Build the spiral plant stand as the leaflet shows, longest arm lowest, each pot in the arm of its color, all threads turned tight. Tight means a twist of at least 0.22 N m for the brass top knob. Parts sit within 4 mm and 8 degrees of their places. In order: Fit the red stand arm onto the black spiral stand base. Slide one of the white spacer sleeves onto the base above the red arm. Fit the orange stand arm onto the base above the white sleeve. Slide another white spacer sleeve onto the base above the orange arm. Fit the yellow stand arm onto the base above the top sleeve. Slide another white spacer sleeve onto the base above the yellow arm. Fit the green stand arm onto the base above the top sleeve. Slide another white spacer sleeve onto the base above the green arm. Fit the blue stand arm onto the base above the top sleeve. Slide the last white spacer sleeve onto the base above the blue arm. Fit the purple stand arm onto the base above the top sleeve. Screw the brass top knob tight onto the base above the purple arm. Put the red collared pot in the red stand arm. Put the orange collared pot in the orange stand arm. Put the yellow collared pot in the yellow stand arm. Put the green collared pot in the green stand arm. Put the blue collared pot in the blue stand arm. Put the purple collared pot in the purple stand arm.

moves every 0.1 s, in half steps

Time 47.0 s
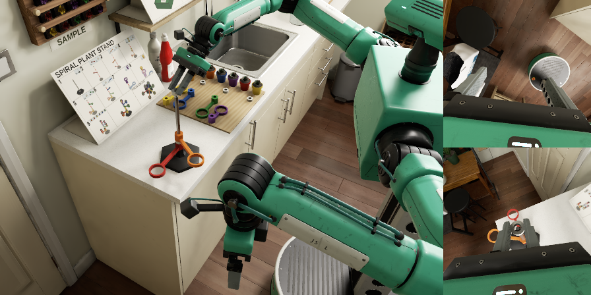C543 R473671493451571449428500569024e568628584 L520662346501600500518500598110e604625309

R503556501
R503570503
R503588501
R501606502
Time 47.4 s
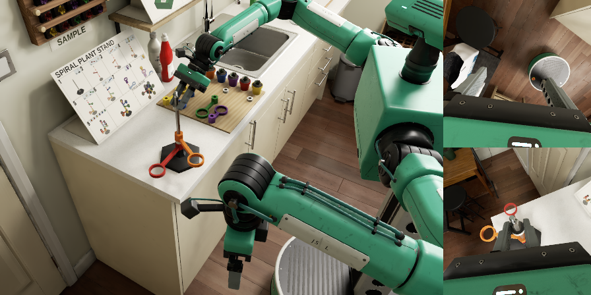C543 R473688493451571449428500569023e567634585 L520663346501600500518500598110e604625309

R503602501e485542495
R504600501e484540491
R504582501
R503562501
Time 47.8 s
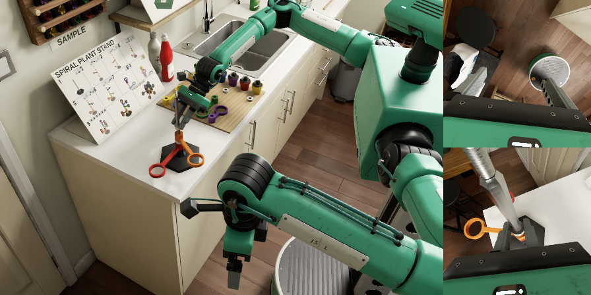C543 R473707493451571449428500569023e564643584 L520662346501600500518500598110e604625309

R503540501
R503524501
R503510501
R503502501
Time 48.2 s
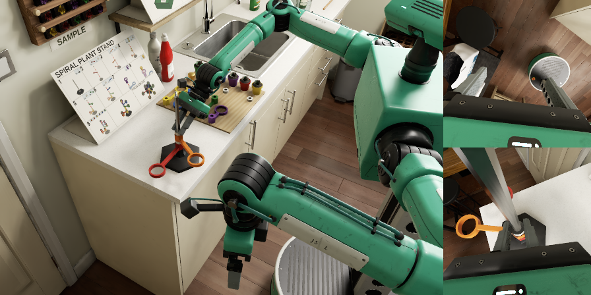C543 R473712493451571449428500569023e563646584 L520662346501600500518500598110e604625309

hold
hold
R503500501499500498516
hold
R503498501500500500500
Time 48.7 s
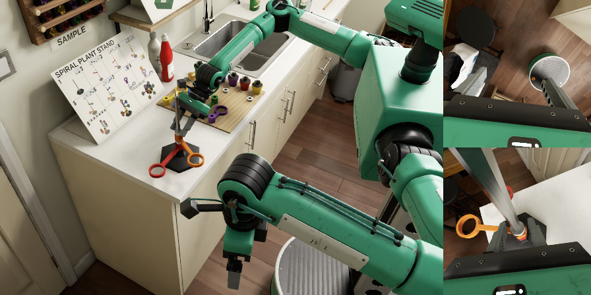C543 R473713493451571449428501569039e563646584 L520663346501600500518500598110e604625309

hold
R508492506
R514484514
R521474531
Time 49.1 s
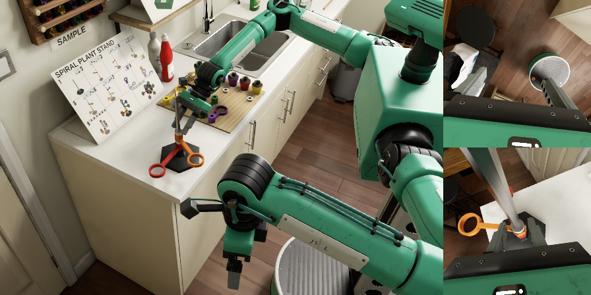C543 R474711495451571449428500569039e564645585 L520663346501600500518500598110e604625309

R531464551
R527468575502502499500
R510482594504504499500e542500547
R488504604503506497509e532512536
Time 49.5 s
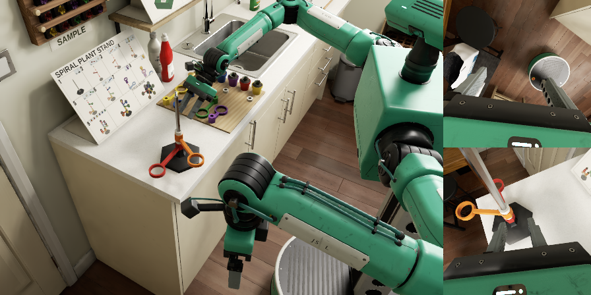C543 R478705508450572451429499570039e573643595 L520662346501600500518500598110e604625309

R468526607502508495500
R455538607503510497500
R450542605503510497500
R451538606504512494500
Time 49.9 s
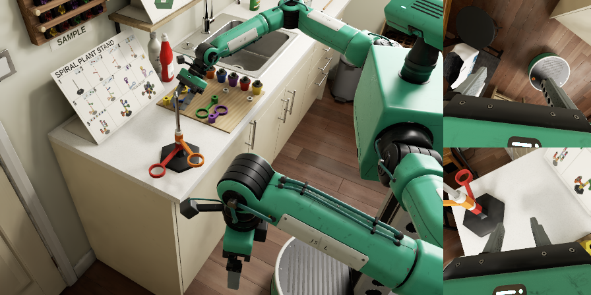C543 R468714533450575456434500575048e577650600 L520662346501600500518500598110e604625309

R454536611506516494500
R454532611506518494500
R454536611506518494500
R454534603506516494500
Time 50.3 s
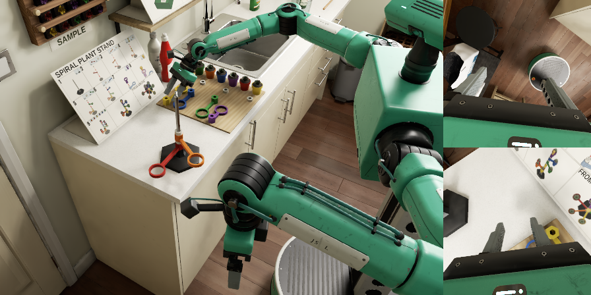C543 R460720554449578464443501582048e576657599 L520662346501600500518500598110e604625309

R457534596504514494500
R467526575503510497500
R479516550504506499500
R488506527
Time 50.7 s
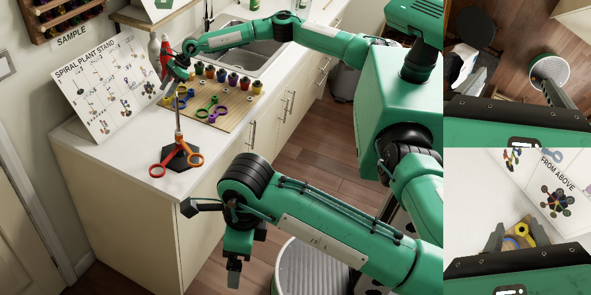C543 R452727571450581470449500586048e572662595 L520662346501600500518500598110e604625309

R497500510
hold
hold
R503498501
R503502501
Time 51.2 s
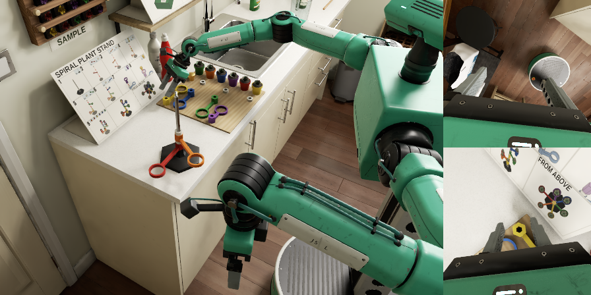C543 R452727572450581470449500586048e571663594 L520662346501600500518500598110e604625309

R503512501
R503526501
R503542501
R503544501
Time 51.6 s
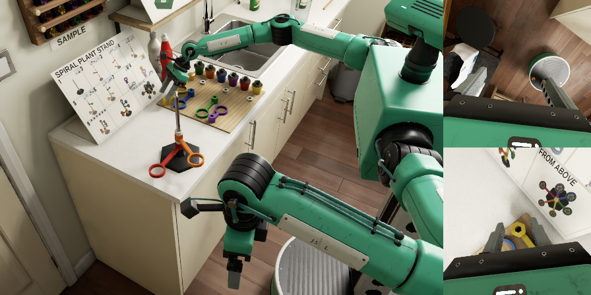C543 R452732572450581470449500586048e570666593 L520662346501600500518500598110e604625309

R504534501
R503516501500502500500e492506490
hold
hold
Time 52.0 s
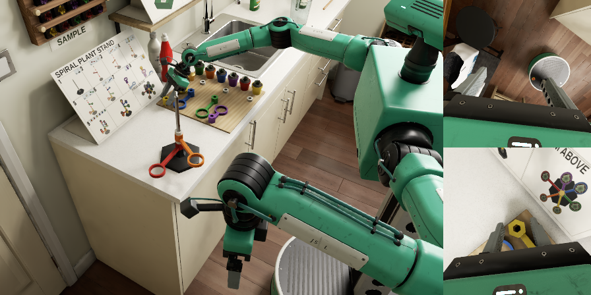C543 R452738572450581471450500586048e570668592 L520662346501600500518500598110e604625309

hold
hold
R503498501500500500460
R503498501500500500460
R503498501500500500460
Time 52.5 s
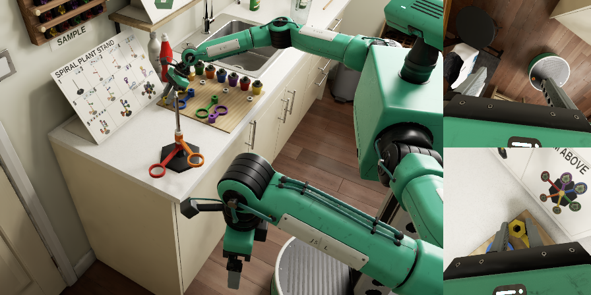C543 R452738572450581471450500586027e570667592 L520662346501600500518500598110e604625309

R502498499500500500490
R504490499500500500490
R504476501500500500490
R504448499
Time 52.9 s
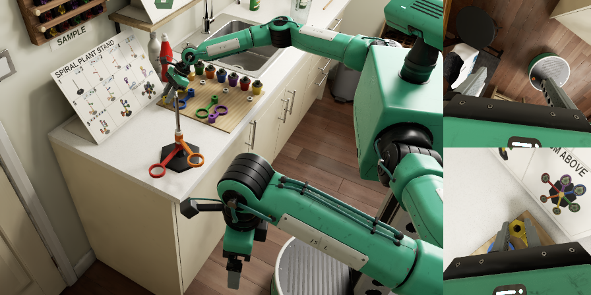C543 R452736572450581471450500586027e570666592 L520662346501600500518500598110e604625309

R506418494500502500500
R509398478500506500500
R514392457500514500500
R520398436500520500500
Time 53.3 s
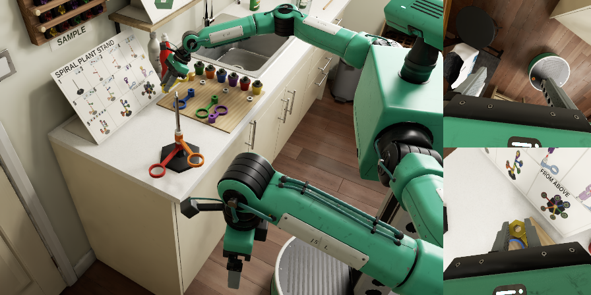C543 R453717567448581474454500589027e572654596 L520662346501600500518500598110e604625309

R525408419500526500500e504412492
R526418410498528501500e496408478
R529422407498528501500e493410468
R529420407500530500500
